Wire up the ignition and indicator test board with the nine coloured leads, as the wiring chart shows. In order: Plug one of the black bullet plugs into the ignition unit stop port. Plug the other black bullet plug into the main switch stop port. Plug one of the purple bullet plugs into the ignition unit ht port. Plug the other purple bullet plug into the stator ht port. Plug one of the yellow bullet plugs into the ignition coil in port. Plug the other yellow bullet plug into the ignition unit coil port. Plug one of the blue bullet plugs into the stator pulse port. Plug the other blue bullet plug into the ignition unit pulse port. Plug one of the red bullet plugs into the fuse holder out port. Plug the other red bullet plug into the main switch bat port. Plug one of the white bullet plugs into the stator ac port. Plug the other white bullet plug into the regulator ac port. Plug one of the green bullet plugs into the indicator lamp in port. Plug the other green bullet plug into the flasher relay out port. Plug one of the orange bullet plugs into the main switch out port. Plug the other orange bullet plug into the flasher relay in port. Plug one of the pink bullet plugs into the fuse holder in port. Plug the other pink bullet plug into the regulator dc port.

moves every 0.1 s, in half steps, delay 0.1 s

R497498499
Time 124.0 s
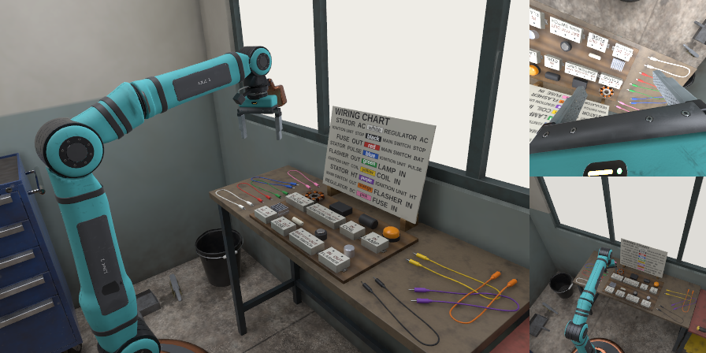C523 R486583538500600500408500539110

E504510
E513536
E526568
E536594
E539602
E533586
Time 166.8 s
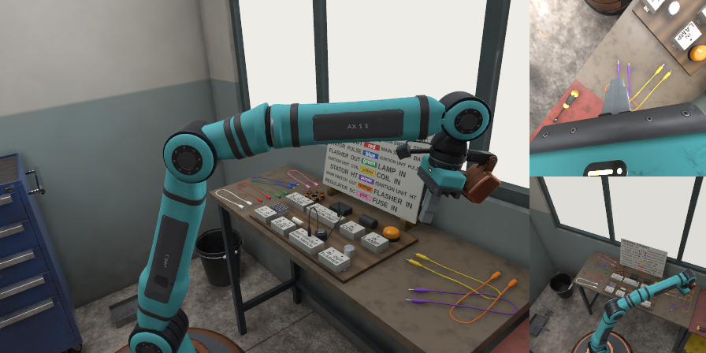C523 R575606432477597501502500600000

R484478510500482480540
R476466514501474470539
R472462518502470464500
R471458519506468464500
R470460520505466462500
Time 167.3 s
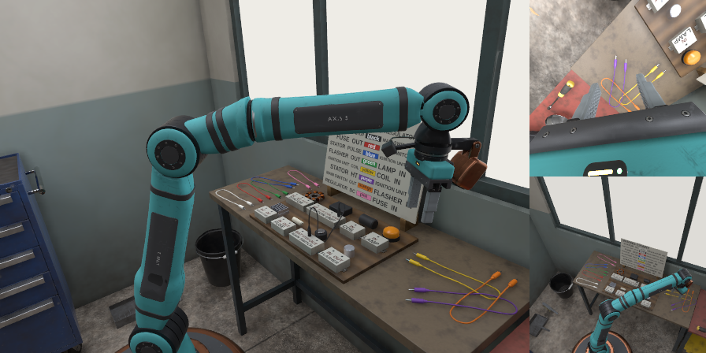C523 R572601434491600499490500599060

R471458521507466463500
R470458521508466463500
R469456522510466463500
R469456523514466464500
R469456524515466465500
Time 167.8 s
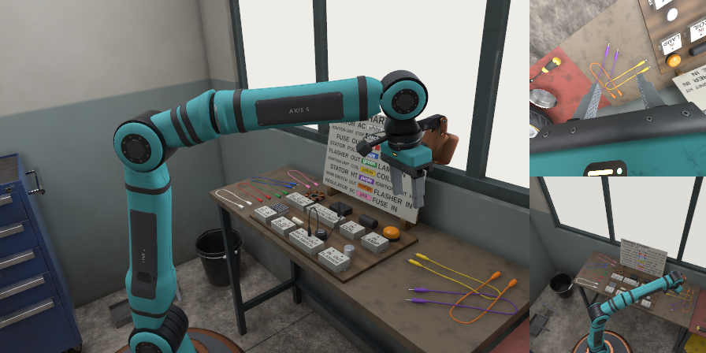C523 R566593439516599506466500594060

R468456524515468465500
R469456524516468466500
R469456523517470468500
R475466518515476476500
R484478512
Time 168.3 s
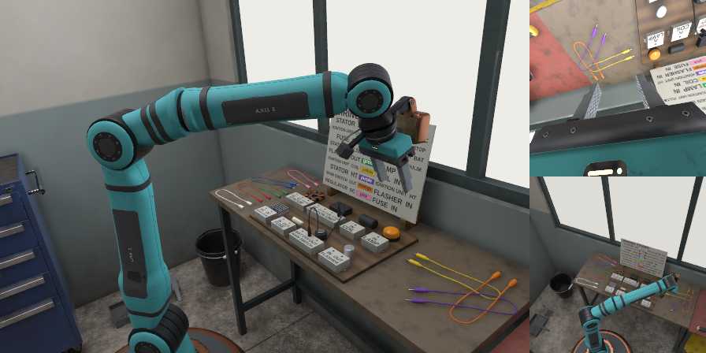C523 R561586444533592521448500585060

hold
hold
hold
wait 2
R502520494494508508466
R508546488488518518500
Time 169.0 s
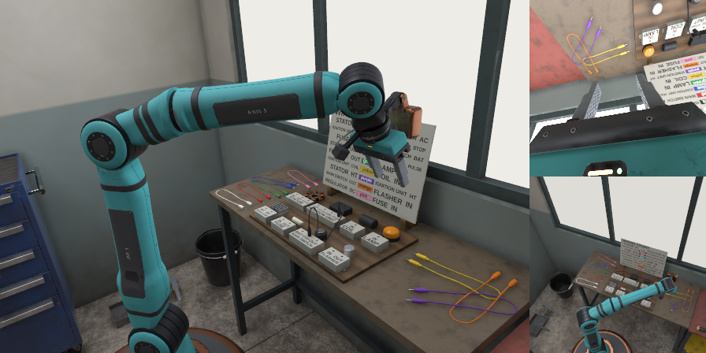C523 R560585444535591523445500584060

R514568483484526528500
R514578481482532533500
R514580480482532536500
R515580481483534536500
R516580479485534537500
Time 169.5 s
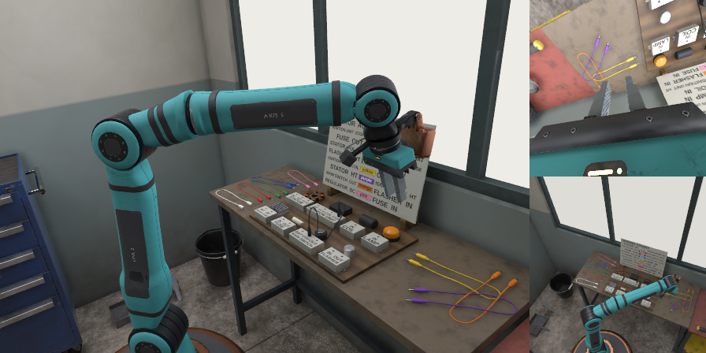C523 R563596442523597511458500591026

R517582479487534538500
R516582480488532538500
R515582479490532539500
R514582479492532539500
R515582479493532539500
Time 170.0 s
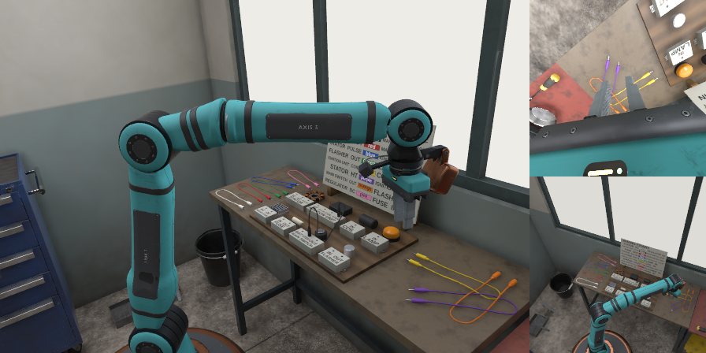C523 R566612438500600500479500598026

R516582480495534540500
R515582480497534540500
R516582479500534540500
R515582479502532540500
R516582480504532540500
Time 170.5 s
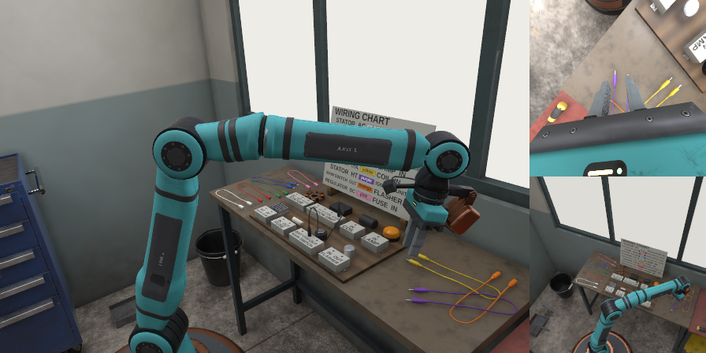C523 R570629434472596501502500600026

R515580479504532540500
R514576481505530538500
R512568482504528534500
R508550488504520526500
hold
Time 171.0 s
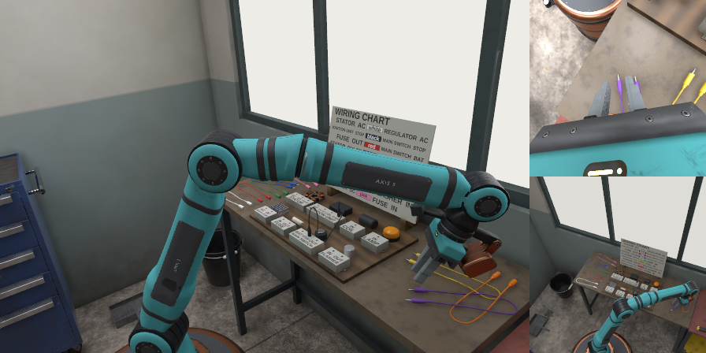C523 R573643431452587510520500598026

hold
R498500499
hold
hold
hold
R498522499
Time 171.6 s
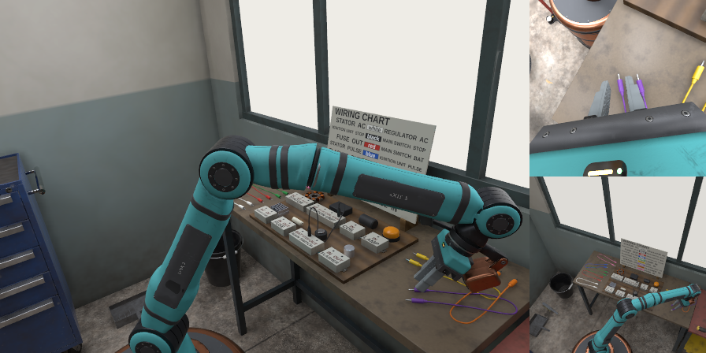C523 R573647430447584514526500597026

R498544499
R498560499
R498558499
R498544499
R498532499
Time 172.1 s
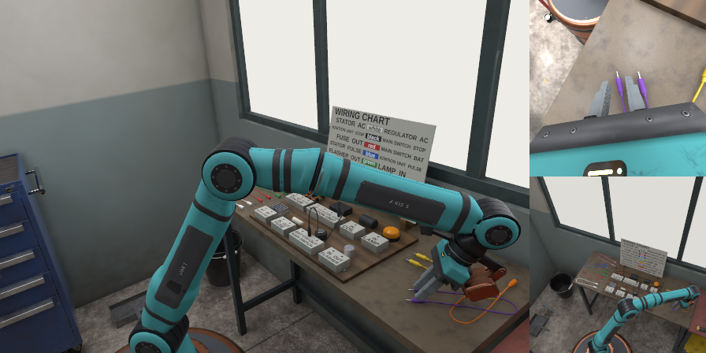C523 R573655430447584514525500597026

hold
hold
hold
R498498501500500500474
R498498501
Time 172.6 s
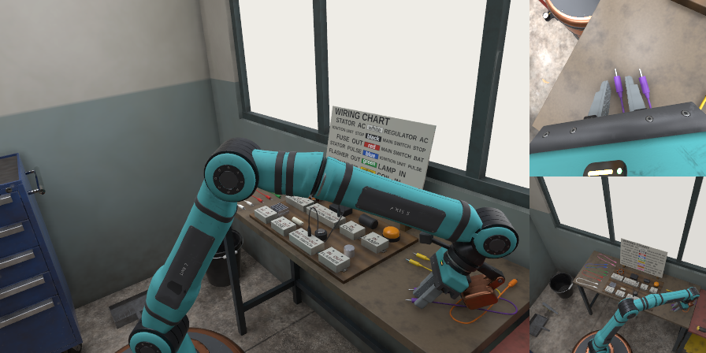C523 R573658430447584514525500597026

hold
hold
R498496499
R499486498
R499472498
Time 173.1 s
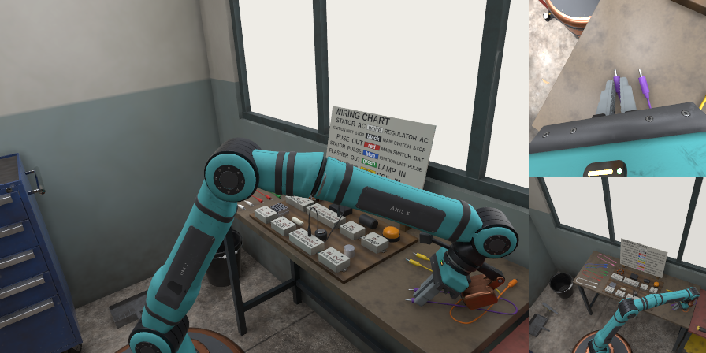C523 R573658430447584514525500597010

R503454497
R508444498
R508452498
R504468499
hold
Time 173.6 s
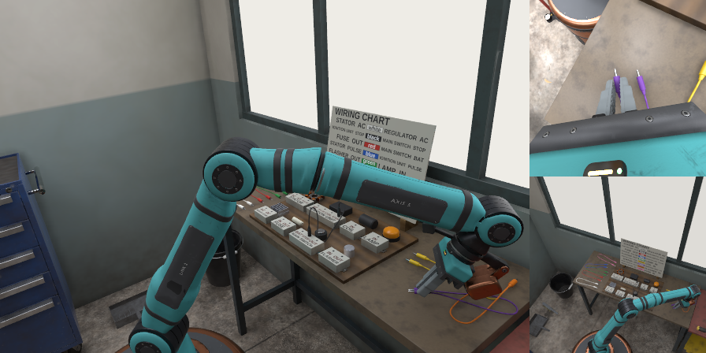C523 R575651430447584514525500597010

hold
hold
R498496499
R498490499499500498500
R496462499498496492500
R494426502498492484500
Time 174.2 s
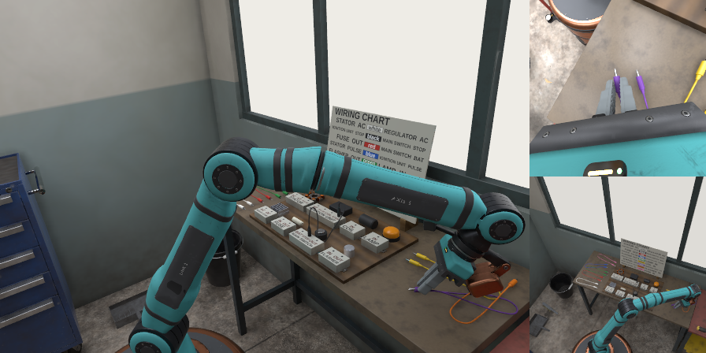C523 R575649430447584513525500597010

R493386504495488474500
R491362506494486468500
R491348506494484466500
R491344506493482467500
R491342508494482467500
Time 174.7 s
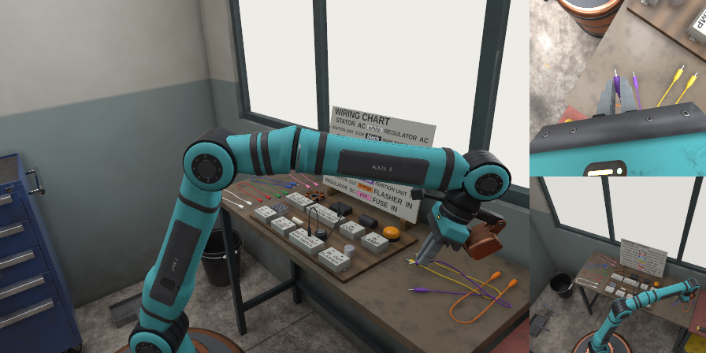C523 R574626431463593507516500599010

R489340508494482466500
R489340510497482466500
R489338509498482464500
R491338509499484464500
R491338509499484464500
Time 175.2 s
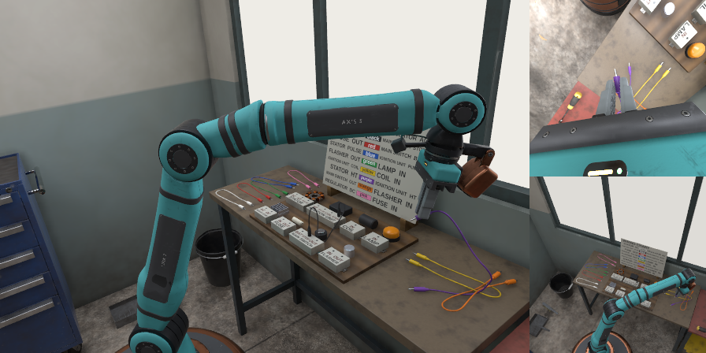C523 R573596433484599501505500600010

R490338508500484464500
R490338510501482466500
R490338512502482466500
R490336512503482466500
R489338516503482464500
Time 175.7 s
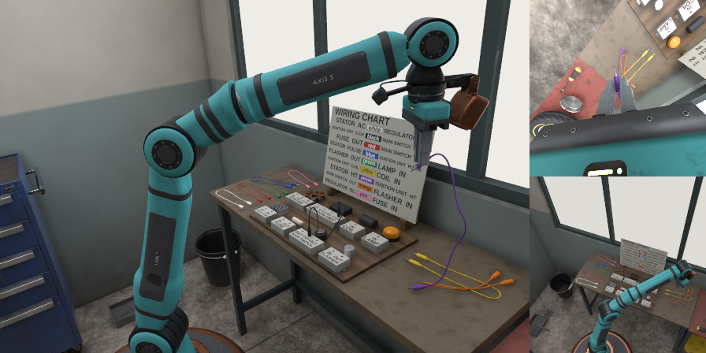C523 R572569435503600501495500600010

R485340521502482464500
R473348538505480464500
R459360558506480464500
R440386583507478467500
R431414598507480473500
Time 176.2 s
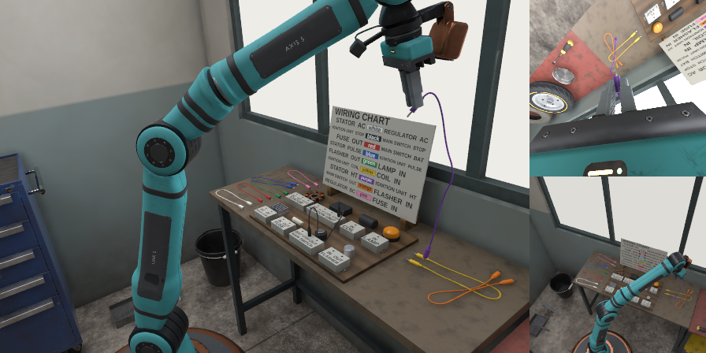C523 R567539443527596505481500598010

R442446580504484480500
hold
hold
hold
hold
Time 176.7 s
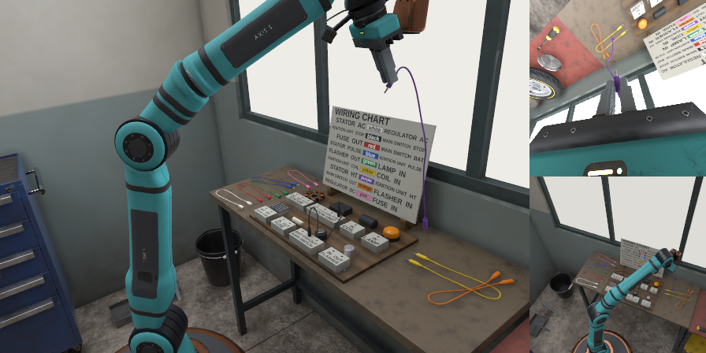C523 R560533453535593509474500597010

hold
hold
R496498499
R494498498
hold
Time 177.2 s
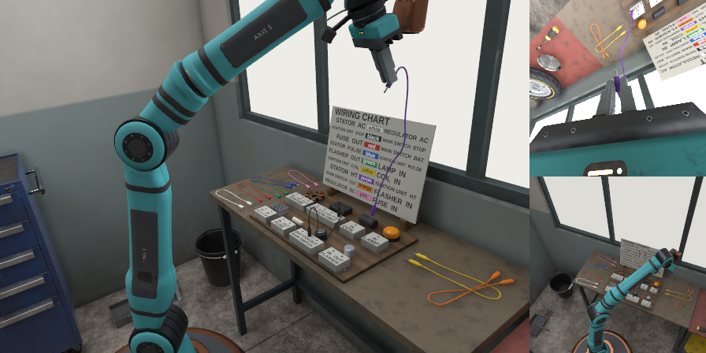C523 R560533453535593509474500597010

hold
hold
hold
hold
hold
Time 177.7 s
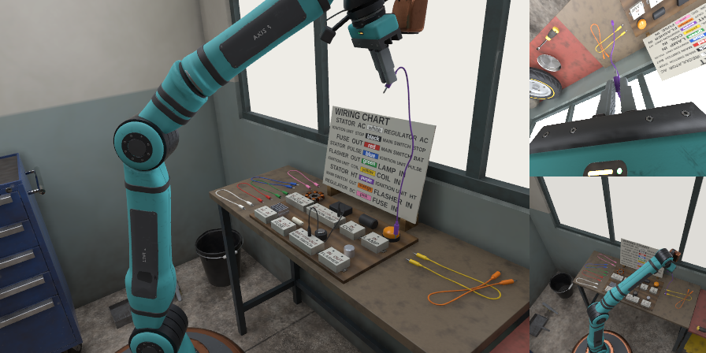C523 R560533453535593509474500597010

hold
hold
hold
R471496538502494494500
R444496576505490491500
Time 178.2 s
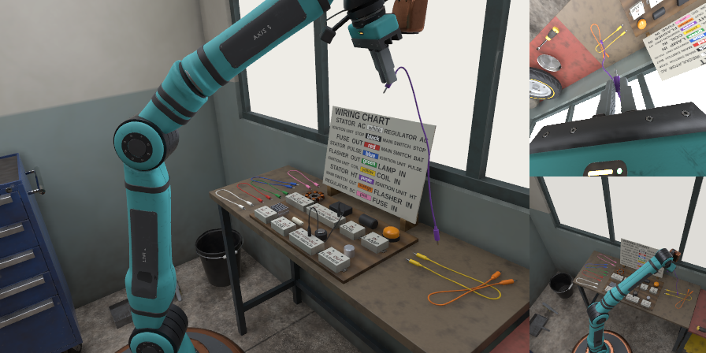C523 R560533453535593509474500597010

R420494613504486486500
R407494627504484485500
R406498630507482485500
R406500631506482487500
R405498632507482487500
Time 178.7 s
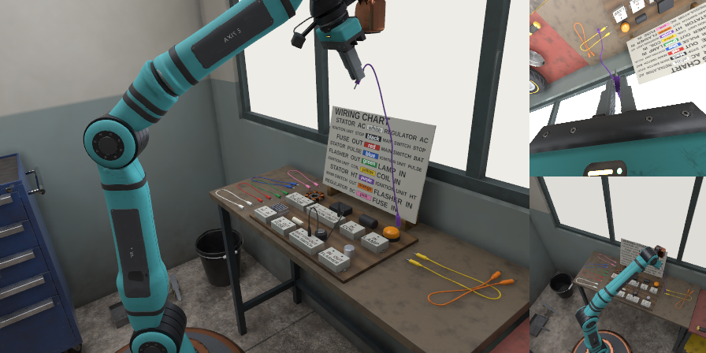C523 R544533476542590515465501594010

R405498633507482488500
R403498633508480486500
R403498635508480486500
R403496634508480486500
R403496635509482487500
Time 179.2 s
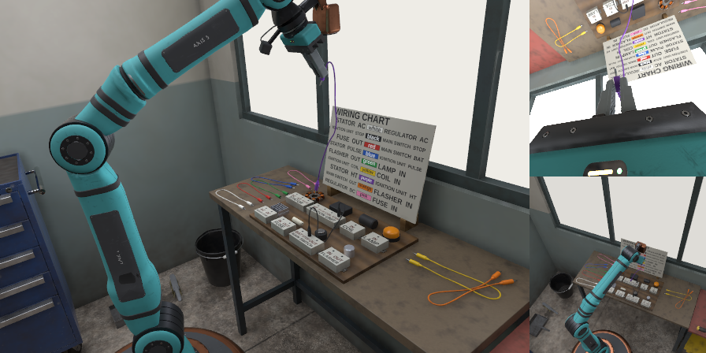C523 R527533501547585524454501589010

R405496635509482487500
R403498634511482488500
R404498634511482488500
R405498634511480490500
R402496635509480489500
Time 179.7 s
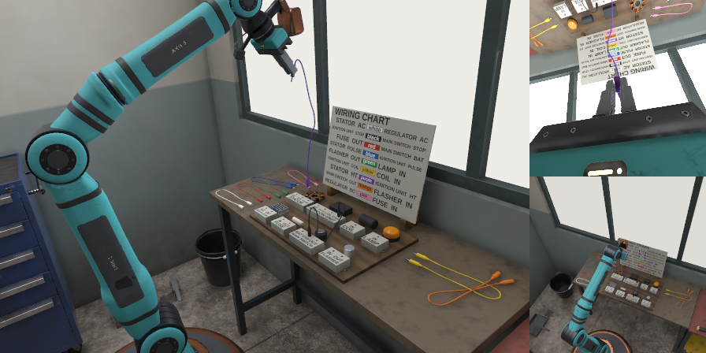C523 R510533526550580533444501583010

R404496636509480489500
R404498635511482488500
R404498636511482488500
R403498635511482489500
R403496635512480489500
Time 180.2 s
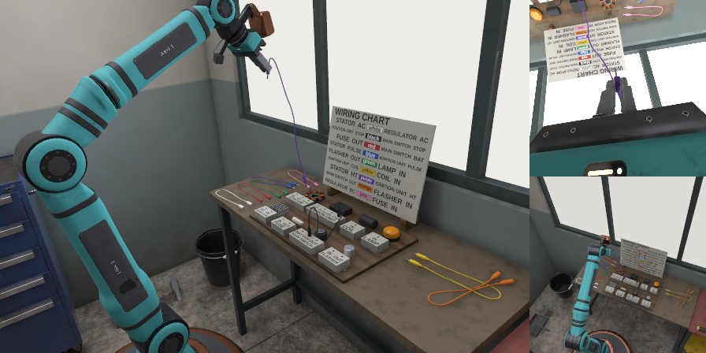C523 R492533551552574543435501576010

R403498636512480489500
R403498636514480491500
R403496636514480491500
R401496635511480491500
R401496636511480492500
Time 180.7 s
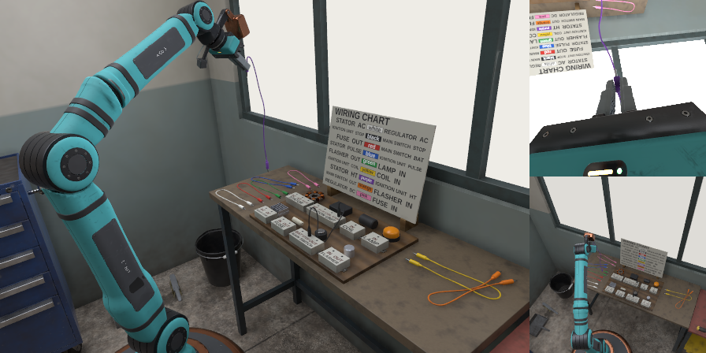C523 R475533576551567554427500568010

R403500636513480491500
R405514634513482491500
R408532627514482491500
R418564612511484494500
R433594593509486495500
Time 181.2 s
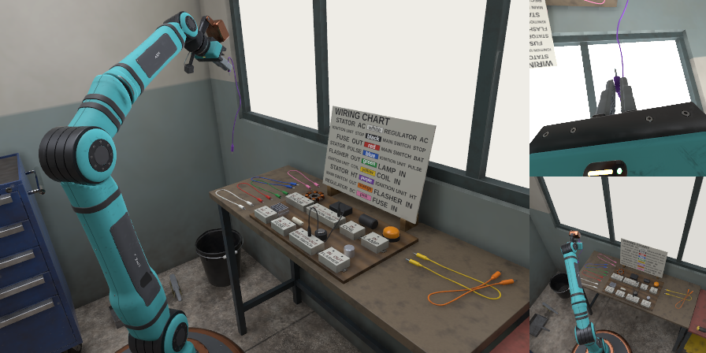C523 R459535599548560563420500560010

R455624561508490497500
R478640531
R506648501
R529646475
R553636454
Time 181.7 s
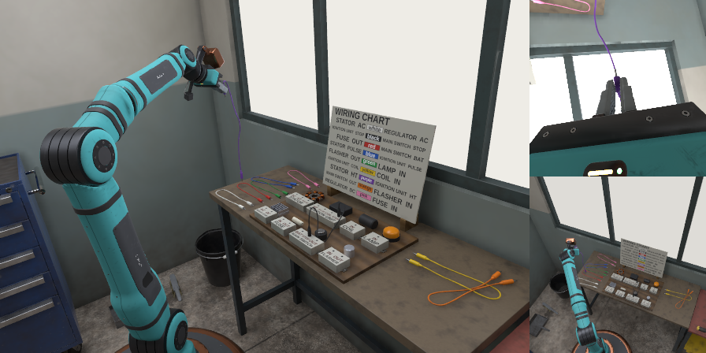C523 R454561608546557568417500556010

R573620436
R589600421
R601586413
R608574406
R611568404
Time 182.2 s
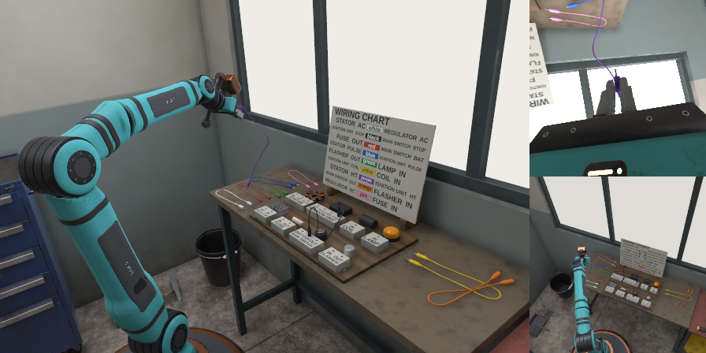C523 R470581594545557569417499556010

R612566404
R612566404
R612570404
R610572405
R608574406
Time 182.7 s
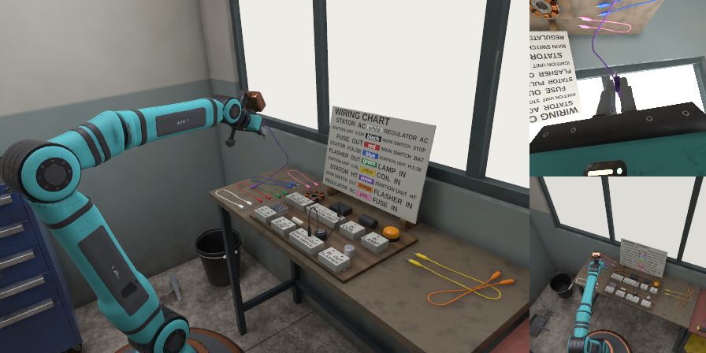C523 R491594577545557569417499555010

R607576407
R608580409
R606582410
R606586410
R604586411
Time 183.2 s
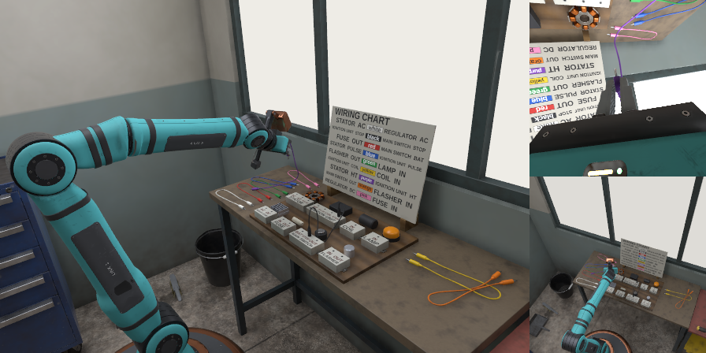C523 R509608562545557569417499556010

R603588412
R597594418
R578600433
R556606451
R532598469
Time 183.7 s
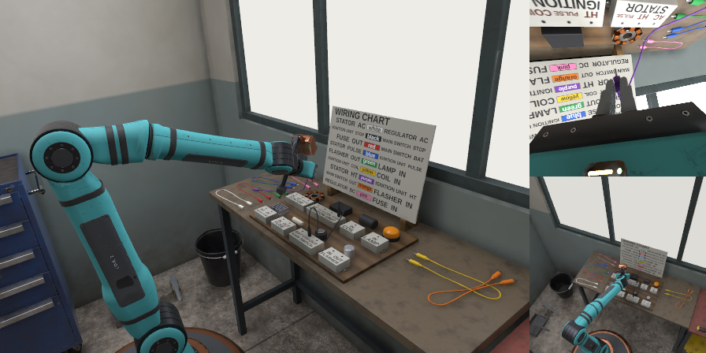C523 R528627547546557569417499556010

R513584484
R504554492
hold
R499510498
hold
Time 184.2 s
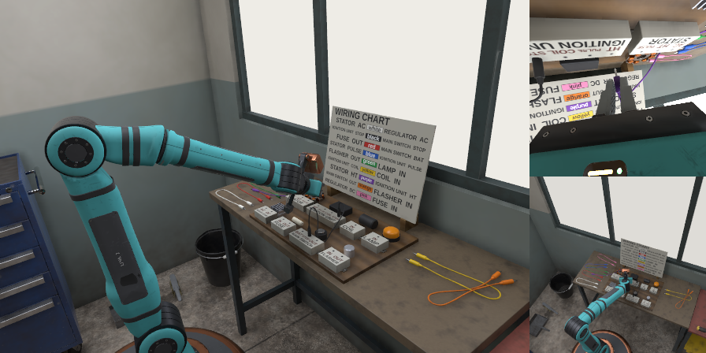C523 R530638545546557568417500556010

hold
hold
hold
hold
hold
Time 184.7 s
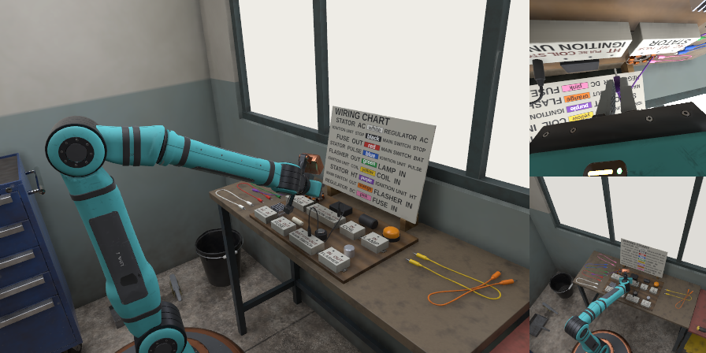C523 R530639545546557568417500556010

hold
hold
hold
hold
hold
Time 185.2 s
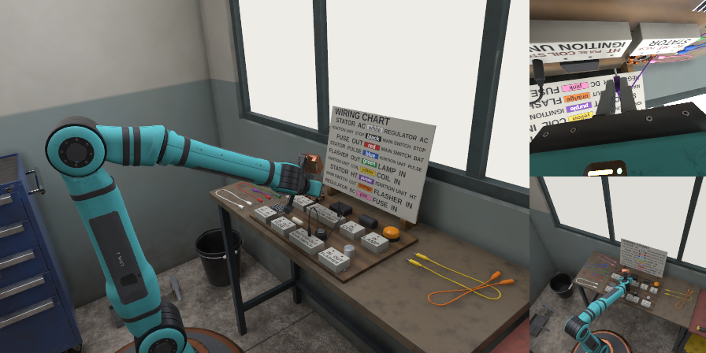C523 R530639545546557568417500556010

hold
hold
hold
hold
hold
